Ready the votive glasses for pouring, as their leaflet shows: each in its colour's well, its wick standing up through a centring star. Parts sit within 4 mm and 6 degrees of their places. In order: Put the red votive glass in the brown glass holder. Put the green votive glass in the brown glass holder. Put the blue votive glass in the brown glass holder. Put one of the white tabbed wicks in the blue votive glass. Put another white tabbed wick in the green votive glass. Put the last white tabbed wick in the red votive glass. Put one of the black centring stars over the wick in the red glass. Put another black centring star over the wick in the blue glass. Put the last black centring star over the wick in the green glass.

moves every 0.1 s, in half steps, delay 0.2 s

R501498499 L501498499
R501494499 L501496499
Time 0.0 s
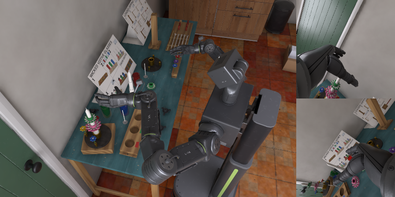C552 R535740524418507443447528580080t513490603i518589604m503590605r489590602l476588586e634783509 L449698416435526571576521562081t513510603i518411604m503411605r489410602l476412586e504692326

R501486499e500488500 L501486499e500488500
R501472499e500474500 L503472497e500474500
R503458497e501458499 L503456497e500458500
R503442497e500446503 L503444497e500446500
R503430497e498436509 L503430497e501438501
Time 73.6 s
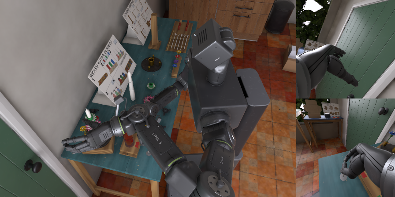C552 R490790397532581451416500446000t514530590i516543592m506537560r492534554l482533549e548760485 L441655341408526530536521591081t513510603i518411604m503411605r489410602l476412586e534649290

R501496501
R501490501
R501478501t501502499
R494456503499504501500
R485432505499510501500
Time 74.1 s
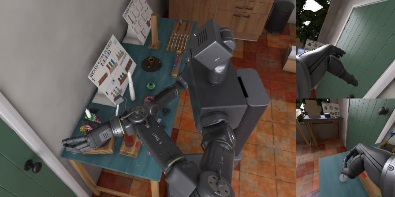C552 R490789397532581451416500446000t514530590i516543592m506537560r492534553l482533548e548760485 L441655341408526530536521591081t513510603i518411604m503411605r489410602l476412586e534649290

R466410510500520500500
R453396516500528500500e477506478
R445390530500532500500
R442390548499534501500e459490506
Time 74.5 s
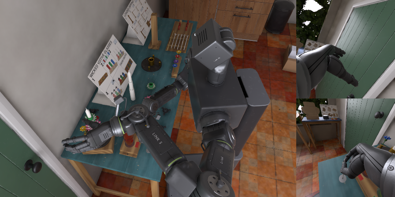C552 R487779398528581449413500452000t515530590i516543592m506537560r492534553l482533548e545760484 L441655341408526530536521591081t513510603i518411604m503411605r489410602l476412586e534649290

R444400563500530500500e448474539
R443414570499526501500e437456565
R432444559e436456555
R421474541500510500500e439466531
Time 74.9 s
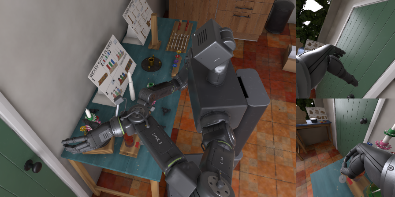C552 R476762406518581444405500469000t515530590i516543592m506537560r492534553l482533548e539757488 L441655341408526530536521591081t513510603i518411604m503411605r489410602l476412586e534649290

R423496521
R435508508
R459508503
hold
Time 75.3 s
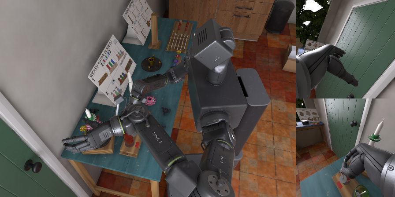C552 R466759411516581444404500472000t515530590i516543592m506537560r492534553l482533548e530753491 L441655342408526530536521591081t513510603i518411604m503411605r489410602l476412586e534649290

hold
hold
hold
hold
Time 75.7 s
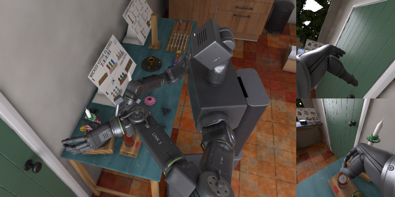C552 R462760411516581444404500473000t515530590i516543592m506537560r492534553l482533548e529753491 L441655341408526530536521591081t513510603i518411604m503411605r489410602l476412586e534649290

R500508500499500504500
R500518500496500507500
R500536500495500509500
R500554500495500509500
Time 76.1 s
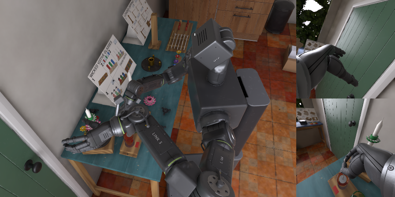C552 R462760411515581443404499473000t515530590i516543592m506537560r492534553l482533548e529753491 L441655341408526530536521591081t513510603i518411604m503411605r489410602l476412586e534649290

R500568500
R501578501
R501576501
R503572503
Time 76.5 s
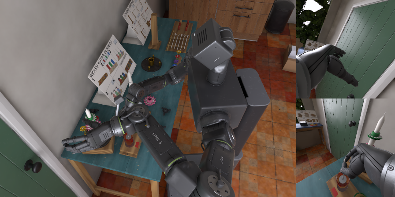C552 R461768411512580442404495473000t515530590i516543592m506537560r492534553l482533548e534755490 L441655341408526530536521591081t513510603i518411604m503411605r489410602l476412586e534649290

R501562501
R503554500
R503544500
R503534500
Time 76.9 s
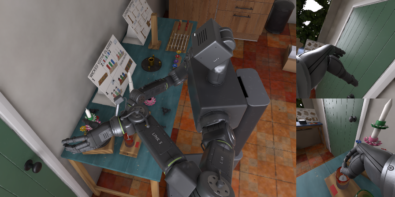C552 R461779411512580441404494473000t515530590i516543592m506537560r492534553l482533548e537756490 L441655341408526530536521591081t513510603i518411604m503411605r489410602l476412586e534649290

R501524501
R501518501
R501512501
R501508501
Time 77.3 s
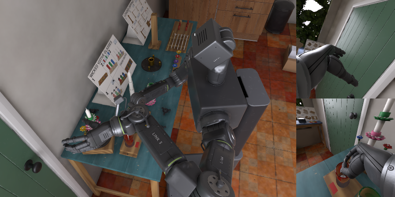C552 R461785411512580441404494473000t515530590i516543592m506537560r492534553l482533548e538757489 L441655341408526530536521591081t513510603i518411604m503411605r489410602l476412586e534649290

hold
hold
R503502500
hold
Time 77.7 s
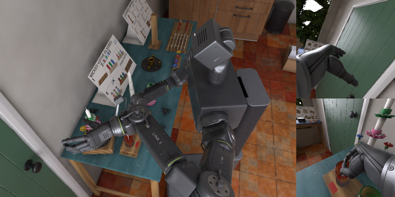C552 R461786411512580441404494473000t515530590i516543592m506537560r492534553l482533548e538757489 L441655341408526530536521591081t513510603i518411604m503411605r489410602l476412586e534649290

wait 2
Rt499501500i500499499
Rt500501500
Rt500499500i500501500
hold
Rt500497500i499502501
Rt500497500i499503500
Rt500494500i499507500
Rt499491501i498512499m500500501r500500501l500500501
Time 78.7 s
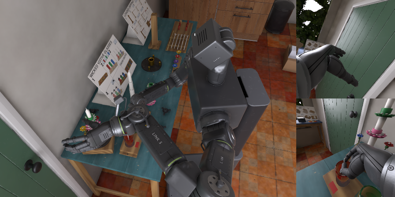C552 R461787411512580441404494473001t515527590i516545592m506537560r492534553l482533548e538757489 L441655341408526530536521591081t513510603i518411604m503411605r489410602l476412586e534649290

Rt500494501i499510500r500500502
Rt499498500m499500502
Rt500501500l500500501
Ri500501500
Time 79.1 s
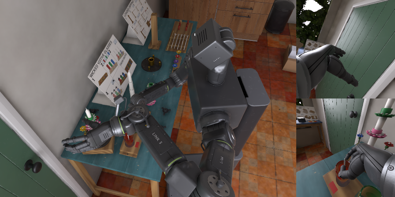C552 R461787411512580441404494473013t514521591i514556592m505537562r492534555l482533549e538757489 L441655341408526530536521591081t513510603i518411604m503411605r489410602l476412586e534649290

Rt500501500
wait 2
Rt500500501i499501502
Rt500495507i498507508
Rt500483513i498519513
Rt500475512i499526510
Rt501473506i501522504
Rt499482500
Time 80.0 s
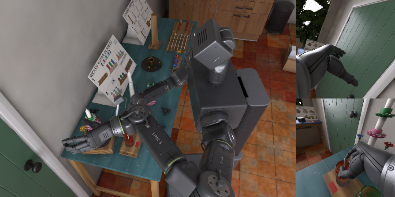C552 R461787411512580441404494473028t514512601i512570603m505537562r492534555l482533550e538757489 L441655341408526530536521591081t513510603i518411604m503411605r489410602l476412586e534649290

Ri500505499
Rt498497499
hold
Ri500501500
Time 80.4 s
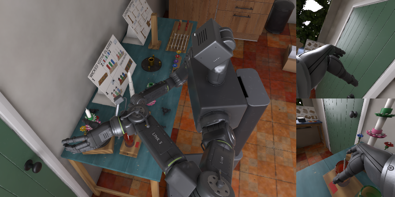C552 R461787411512580441404494473060t513489603i512588604m505537562r492534555l482533550e538757489 L441655341408526530536521591081t513510603i518411604m503411605r489410602l476412586e534649290

R503498503t500507502i500498501
R500492508t500513501i500492501
R498484517t500516501i500489501
R491470536500504500500i500488500
R488458551501508499500t500510500
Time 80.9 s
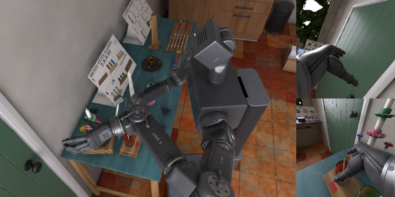C552 R461786412512580441404494473045t513501605i512581606m505537562r492534555l482533550e538756489 L441655341408526530536521591081t513510603i518411604m503411605r489410602l476412586e534649290

R505448562501508499500i500492499
R532446562t500507500i500490500
R572450558501498499500i500494500
R604458550500492500500i500495500
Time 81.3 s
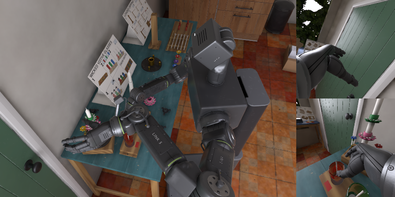C552 R462778421510581442403495477028t513511605i513567605m505537562r492534555l482533550e540753496 L441655341408526530536521591081t513510603i518411604m503411605r489410602l476412586e534649290

R623482543t500503500
R628510542500498497500t500501500i500497500
R622546545500510497500i500499500
R614574548500522494500t500502500i500497500
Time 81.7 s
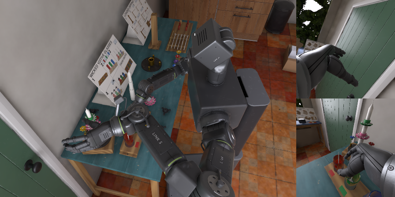C552 R477775428511581442403495474024t513514605i513564605m505537562r492534555l482533550e553747507 L441655341408526530536521591081t513510603i518411604m503411605r489410602l476412586e534649290

R608596551501530496500t500501500i500499500
R605606551501534496500
R602610551501536496500i500501500
R598606550501534496500
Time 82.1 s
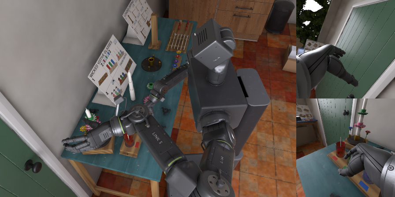C552 R495790436504580441401498490022t513515605i513563605m505537562r492534555l482533550e574742508 L441655341408526530536521591081t513510603i518411604m503411605r489410602l476412586e534649290

R584590542503528497500
R564568531503522497500
R540544521
R522522512501508499500
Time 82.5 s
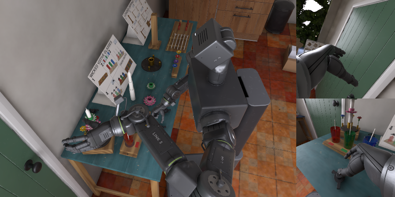C552 R506802442497581441400499503022t513515605i513564605m505537562r492534555l482533550e590739502 L441655341408526530536521591081t513510603i518411604m503411605r489410602l476412586e533649290

hold
hold
hold
hold
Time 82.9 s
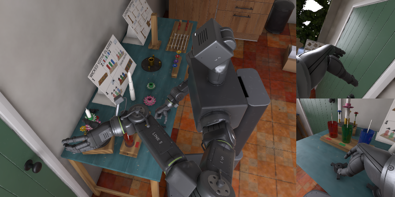C552 R509805443496581441400500507022t513515605i513564605m505537562r492534555l482533550e593739500 L441655341408526530536521591081t513510603i518411604m503411605r489410602l476412586e533649290

R501506496
R500514492
R498526487
R498534485
R498534485
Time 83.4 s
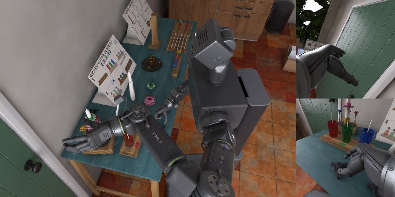C552 R509806442496581441400500507022t513515605i513564605m505537562r492534555l482533550e593740499 L441655341408526530536521591081t513510603i518411604m503411605r489410602l476412586e533649290

R499528486
R500518492
hold
hold
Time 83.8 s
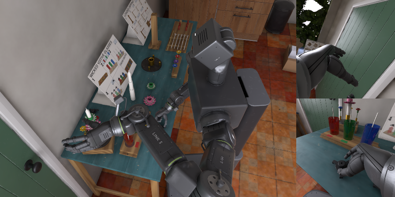C552 R508811440496581441400500507022t513515605i513564605m505537562r492534555l482533550e591743497 L441655341408526530536521591081t513510603i518411604m503411605r489410602l476412586e533649290

R503500500t500503500i500497500
Rt500505500i500495500
Rt500505500
Rt500505500i500495500
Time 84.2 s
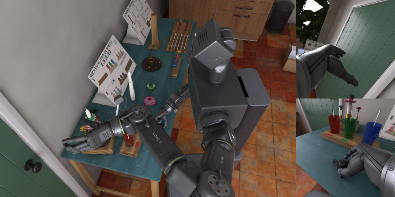C552 R508812440496581441400500507021t513516605i513563605m505537562r492534555l482533550e591743496 L441655341408526530536521591081t513510603i518411604m503411605r489410602l476412586e533649290

Rt500505500i500495500
Rt500505500i500495500
Rt500505500i500495500
Rt499500500i500497500
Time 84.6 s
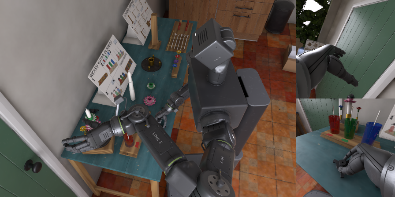C552 R508812440496581441400500507012t513522605i513557605m505537562r492534555l482533550e591743496 L441655341408526530536521591081t513510603i518411604m503411605r489410602l476412586e533649290

Rt500504499i500495499
Rt501509497i501491497m500500498r500500498l501500498
Rt501513496i501489496m500500497
Rr500500498
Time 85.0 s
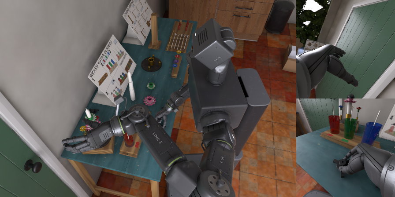C552 R508812440496581441400500507011t513522605i513555606m505537562r492534555l482533550e591743496 L441655341408526530536521591081t513510603i518411604m503411605r489410602l476412586e533649290

Rt501514496i502488496m500500497r500500498l501500498
Ri502488497r500500498
Rm500500497r500500498l500500498
hold
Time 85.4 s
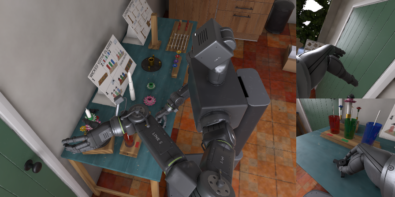C552 R508812440496581441400500507010t513523605i513554605m505537559r492534552l483533547e591743496 L441655341408526530536521591081t513510603i518411604m503411605r489410602l476412586e533649290

Rm500500497r500500498l500500498
hold
R501490501
R500478500m500500498r500500498l500501499
R497458497500496500500
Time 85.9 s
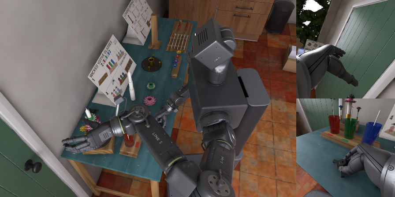C552 R508812440496581441400500507010t513523605i513554605m505537555r492534550l482533545e591743496 L441655341408526530536521591081t513510603i518411604m503411605r489410602l476412586e533649290

R491442489500492500500
R478428477500482500500
R463424463500472500500t503514496m500501499r500501499l500501499
R450422451500460500500
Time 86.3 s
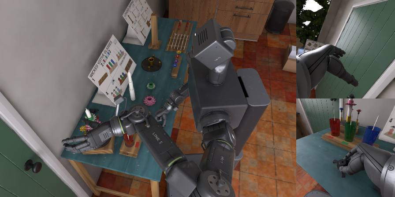C552 R507806439498581442400500504010t511523605i513554605m505537553r492534548l482534544e591742498 L441655341408526530536521591081t513510603i518411604m503411605r489410602l476412586e533649290

R441424446500454500500
R437418447500452500500
R434412453500454500500t504514496r499501499
R431400463500460500500t503511497
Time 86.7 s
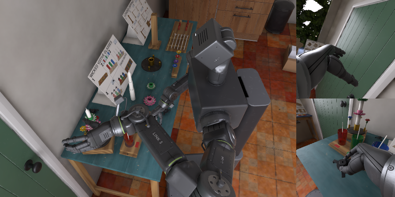C552 R500794431509581442401500485010t512523605i513554605m505538552r492535548l482535543e574744506 L441655341408526530536521591081t513510603i518411604m503411605r489410602l476412586e533649290

R427388473500466500500t502509498i501491497
R423382480500470500500r500501500
R419388482499476501500
R414414475499482501500
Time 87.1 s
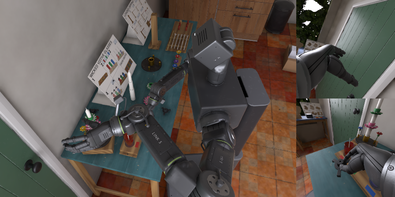C552 R489779426521581446406500465004t514527604i513551605m505538552r491535547l482535543e553743511 L441655341408526530536521591081t513510603i518411604m503411605r489410602l476412586e534649290

R408450464t500510497i502490497
R405490450499498499500i501497499
R404520441500504500500t499505498i500497499
R426528451t498498502i499504503m500499510r500498508l501498507
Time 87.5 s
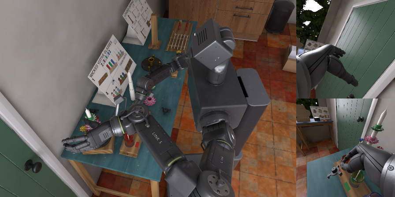C552 R474767421526581448410500456000t514534602i515544603m505538552r492536547l482535543e537745506 L441655342408526530536521591081t513510603i518411604m503411605r489410602l476412586e534649290

R455520469i499503503
R481510485t499499502i500501502
Rt499502501i500496500l500500502
Rt500504500i501495499
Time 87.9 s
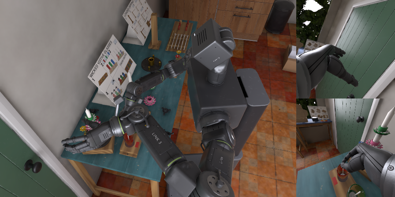C552 R464770415525581447410501457000t513532604i514547606m505537561r492534555l482533549e529749498 L441655341408526530536521591081t513510603i518411604m503411605r489410602l476412586e534649290

Rt500501500i500497500
Rt501506498i501494498
Rt501510496i502489496m500500497r500500497l500500498
Rt501513495i502487495l501500498
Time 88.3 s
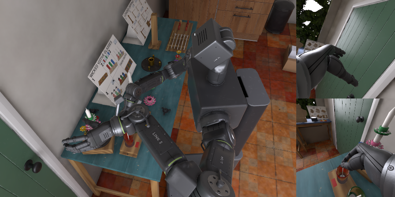C552 R464771414525581447409500458000t512534605i514544606m505537562r492534555l482533550e529749497 L441655341408526530536521591081t513510603i518411604m503411605r489410602l476412586e534649290

Rt500505499i500496499
Rt501503499m500500497r500500498l501500498
Ri501496499r500500498l500500498
Rt501505498r500501498
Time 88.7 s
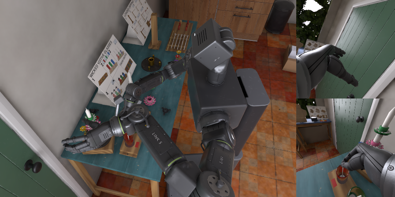C552 R464771414525581447409500458000t512535604i514544606m505537559r492534552l483533548e529749497 L441655341408526530536521591081t513510603i518411604m503411605r489410602l476412586e534649290

Rt501505498l500501499
hold
Rl500501500
B498500500
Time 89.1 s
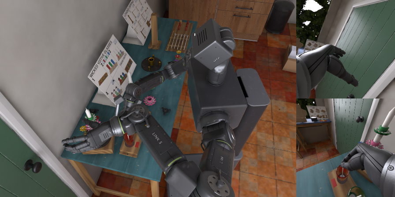C552 R464771414525581447409500458000t512534604i514543606m505537557r492535550l482533546e529749497 L441655341408526530536521591081t513510603i518411604m503411605r489410602l476412586e534649290

B491500500
B481500500
Rt501504499 B470500500
B459500500
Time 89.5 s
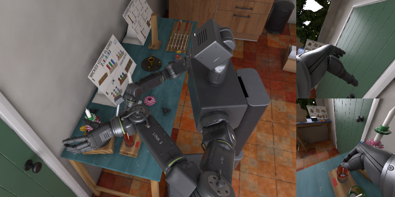C552 R467771414525581447409501458000t512534604i514543606m505537557r492535550l482534546e533749497 L443656341408526530536521591081t513510603i518411604m503411605r489410602l476412586e538649290

B450500500
B443500500
Ri501497499 B437500499
B433500499
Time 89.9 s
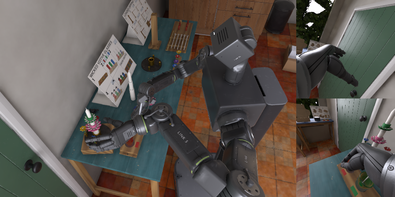C552 R488771415525581447409500458000t512534604i514543606m505537557r492535550l482534546e553749498 L465655342408526530536521591081t513510603i518411604m503411605r489410602l476412586e558649291

Rt500504498 B432500500
B431500500
B432500500
B436500500
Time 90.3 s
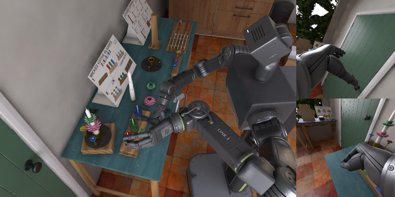C552 R516771416525581447409500458000t512533604i515542605m505537557r492535550l482534546e582749499 L493655343408526530536521591081t513510603i518411604m503411605r489410602l476412586e586649292

B442500500
Ri500499499 B449500500
B457500500
B466500500
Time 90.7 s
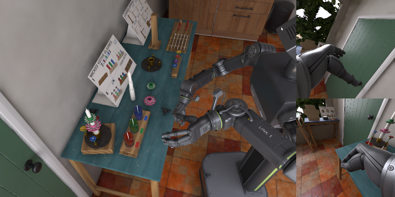C552 R542770417524581447409500458000t512533604i515542605m505537557r492535550l482534546e606749500 L519655344408526530536521591081t513510603i518411604m503411605r489410602l476412586e610649293

B476500499
Rr500500501 B488500500
Rt500504498
hold
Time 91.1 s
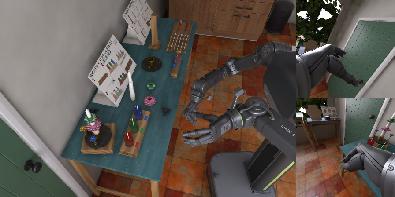C552 R553770418524581447409500458000t512533604i515541605m505537557r492535551l482534546e617749500 L530655345408526530536521591081t513510603i518411604m503411605r489410602l476412586e621649293

hold
hold
hold
R507496501
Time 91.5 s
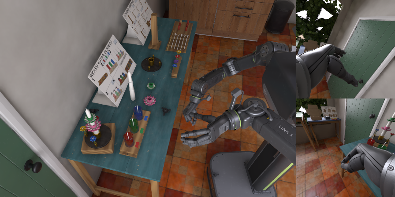C552 R551771418525581447409500458000t512533604i515541605m505537557r492535551l482534546e617749500 L528655345408526530536521591081t513510603i518411604m503411605r489410602l476412586e621649293

hold
hold
Ri501500500
hold
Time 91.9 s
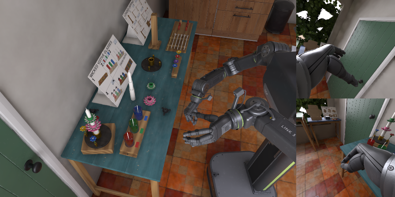C552 R552771418525581447409500458000t512533604i515541605m505537557r492535551l482534546e617749500 L529655345408526530536521591081t513510603i518411604m503411605r489410602l476412586e621649293

hold
hold
R503500500 L504500501
R501506501e499506499 L501506501e499506501
